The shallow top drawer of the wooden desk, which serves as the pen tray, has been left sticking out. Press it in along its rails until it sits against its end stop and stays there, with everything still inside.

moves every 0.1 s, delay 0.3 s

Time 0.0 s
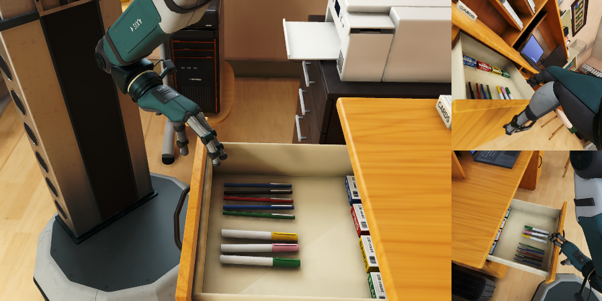C542 R487629392536588469559453435096t515488623i521606624m504606625e493533380

hold
R497499500502501500500
R493497500504504500500
R486496500507507499500
R480496500509511499500
R478498499510513497500
R479502498510515495500
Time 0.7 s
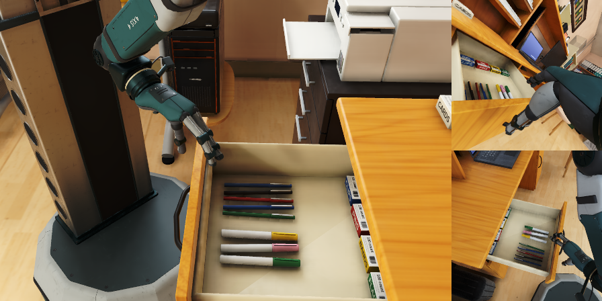C542 R485629392535589471556455430096t515488623i521606624m504606625e492532379

R481507497509515494500
R484512496508515492500
R489518495506514490500
R494525494504512488500
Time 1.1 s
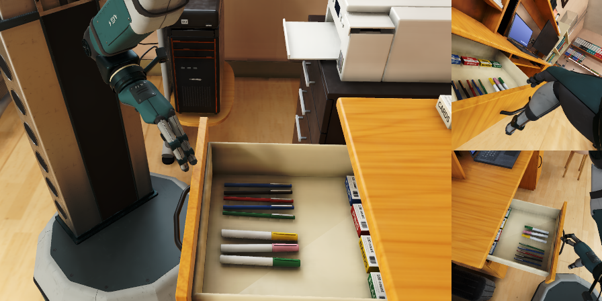C542 R476629392535591478538464415096t515488623i521606624m504606625e485533373

R500529493502509487500
R507531493501506487500
R509527495500503489500
R508518497499501493500
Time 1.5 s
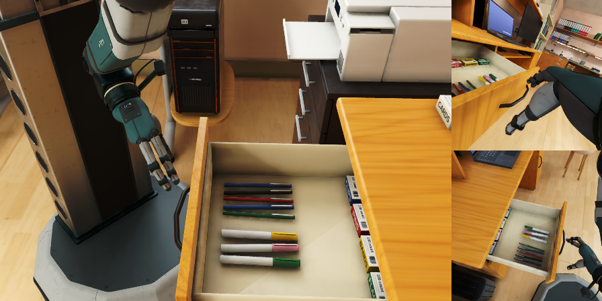C542 R473638390545586477515467407096t515488623i521606624m504606625e476541371

R504509498499500497500
hold
R500500500500500500500
hold
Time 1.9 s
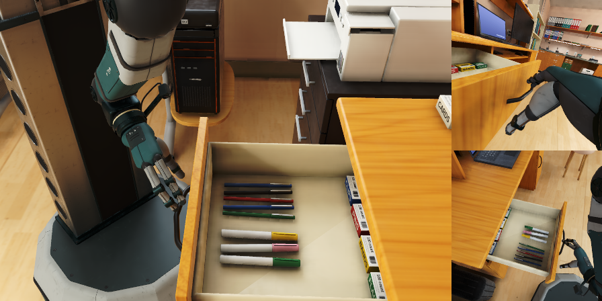C542 R477647388556579475507465406096t515488623i521606624m504606625e475552376

hold
R502501500500499500500
R506501500499498499500
R509501499498497498500
R512501499497496498500
R518502498496494498500
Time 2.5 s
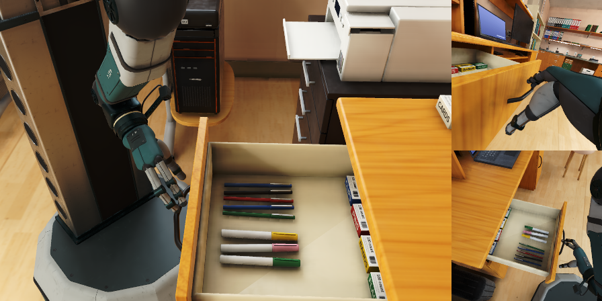C542 R477648387557578475507465407096t515488623i521606624m504606625e475552376

R526504496495492497500
R534505495494491495500
R539505496493490494500
R541505496493489494500i504500500
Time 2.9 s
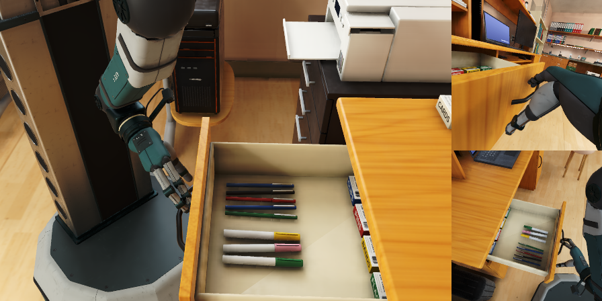C542 R482648387561575475511461409096t515488623i517606624m504606625e478553379

R542505496492490493500i505501500
R543505496492491492500
R544505497493491493500i506500500
R544503498494491495500
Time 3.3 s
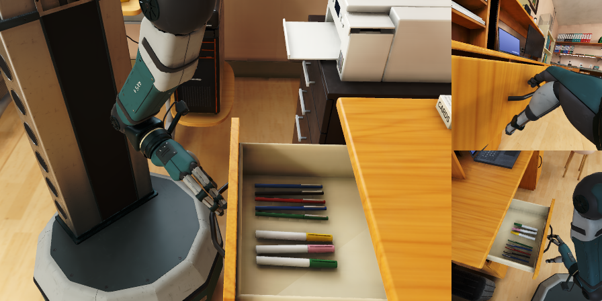C542 R496650385570567476518451415096t515488623i517606624m504606625e485555386

R543501498496492497500i507500500
R543501498498493498500
R544500499498493499500i508500501
R544499499498493500500
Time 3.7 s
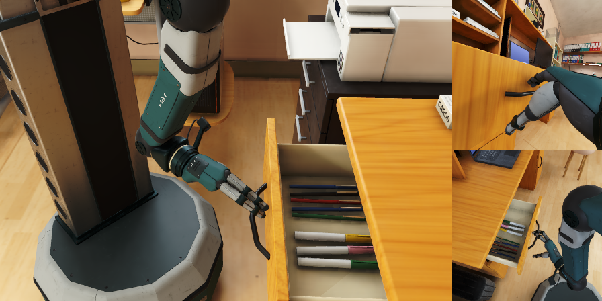C542 R513652383579557478521441422096t515488623i518606624m504606625e489558393

R544499500499494500500i507499500
R540500500499494499500i506499500
R536500501498495499500
R530500501498496500500
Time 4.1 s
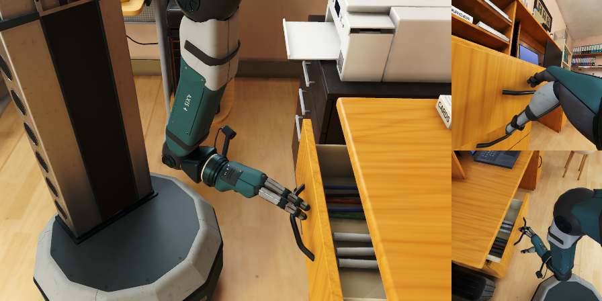C542 R530652381582554484526438426096t515488623i521606624m504606625e494556397

R524499501499497500500i504498501
R518499502i503496501
R513500503499498501500i503495501
R511500503499498501500i502494502
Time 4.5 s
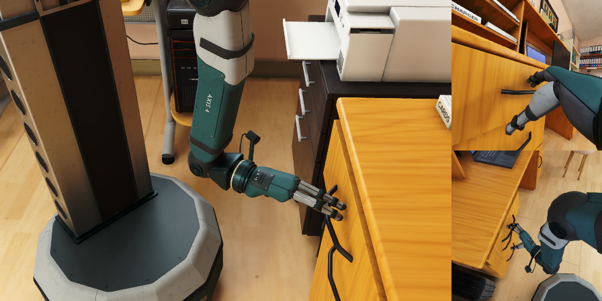C542 R544652380584553488529437428096t515488623i523606624m504606625e496556401

R510500502i502493502
R510500502i501492502
R510501502i501491503
R509501502i500489503
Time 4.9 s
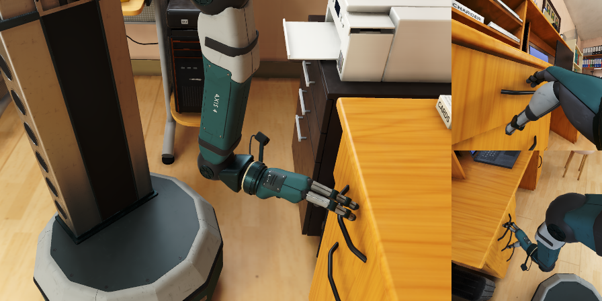C542 R548652380585552489530436429096t515488623i523605624m504606625e497556402

R509501502500499501500i500491502
hold
R508502503i501494501
Ri501495501
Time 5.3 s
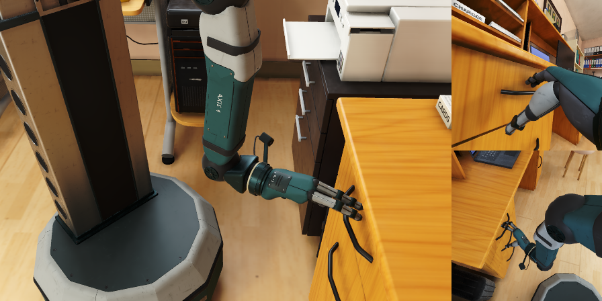C542 R551652380585552490531436429096t515488623i523600626m504606625e497556402

R508502503500499502500
Ri501495501
R505501503
R501499503
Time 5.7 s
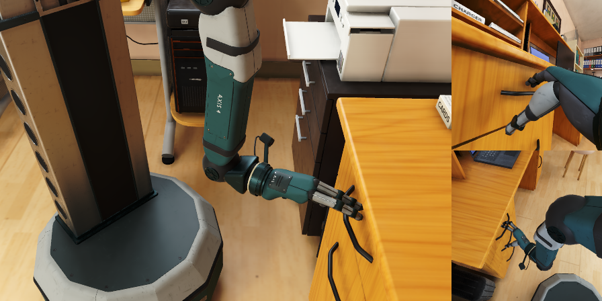C542 R551652380586551490530436430096t515488623i521598626m504606625e497557402

R491495504501500503500i501495501
R480490505501501502500i500499500
R469487504501503502500i499509498
R462486504501504502500i499512497
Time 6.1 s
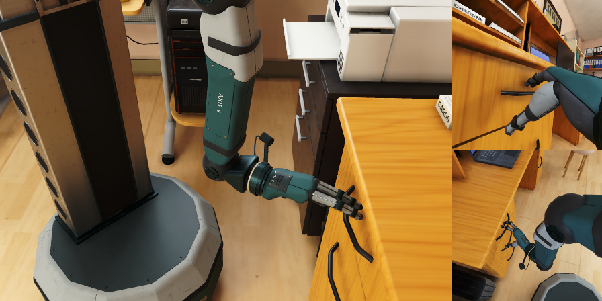C542 R550651380585552490531436430096t515488623i522594627m504606625e497556402

R462487504501504501500
R467489503501504501500
R475493502500503501500i500502500
R484497501500502500500
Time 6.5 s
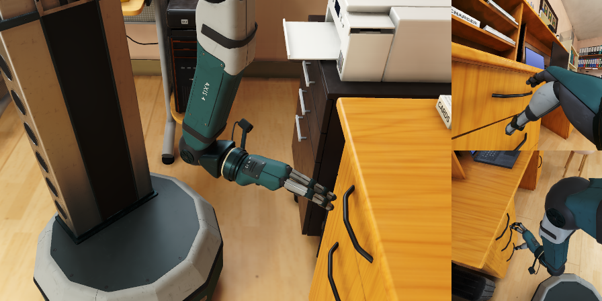C542 R536646382583555487529438427096t515488623i521603625m504606625e498550398

R492499500
hold
R499500500500500500500
hold
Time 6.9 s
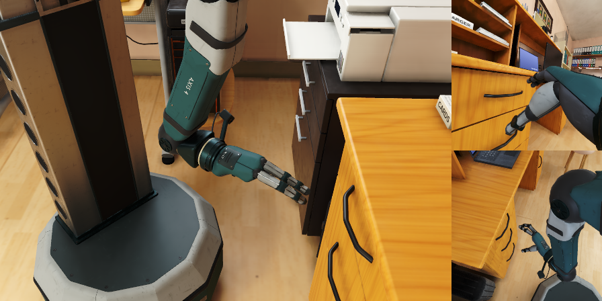C542 R527643383582556483527439425096t515488623i521606624m504606625e497549394

hold
hold
hold
hold
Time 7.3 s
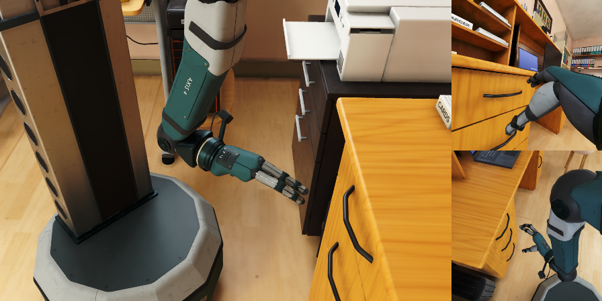C542 R526643383582555483526439425096t515488623i521606624m504606625e497549394

hold
hold
hold
hold
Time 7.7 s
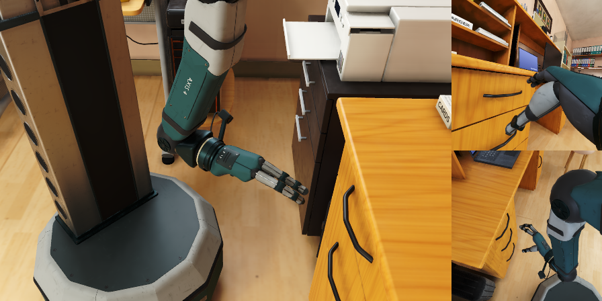C542 R526643383582555483526439425096t515488623i521606624m504606625e497549394

done
